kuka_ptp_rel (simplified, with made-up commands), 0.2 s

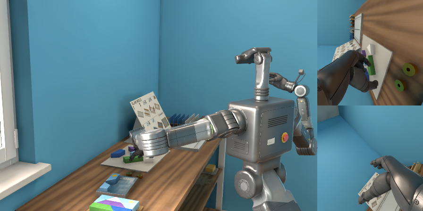R joints -1 42 75 135 -85 63 -106, 282 -399 461, 63 77 8, 73 -62 29, 96, tips 15 -12 123, 21 106 124, 4 106 125, -13 107 122, -28 104 102. L joints 52 82 -65 110 97 -29 -75, 474 344 78, 62 13 -78, -20 98 0, 30, tips 15 -16 124, 15 -78 125, 7 -43 74, -10 -40 66, -21 -39 60. Torso joints 298. Base. Camera -971 1384 736, 76 -62 -21, -63 -78 2

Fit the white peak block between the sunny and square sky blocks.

R: PTP_REL {A1 -0.06, A2 -0.28, A3 -0.11, A4 0.04, A5 -0.01, A6 -0.01, A7 -0.25}
L: PTP_REL {A1 0.77, A2 -4.46, A3 1.75, A4 -6.69, A5 14.04, A6 -10.01, A7 -21.12}
L: GRIP(30.4)
SET_torso({t1 1.3})
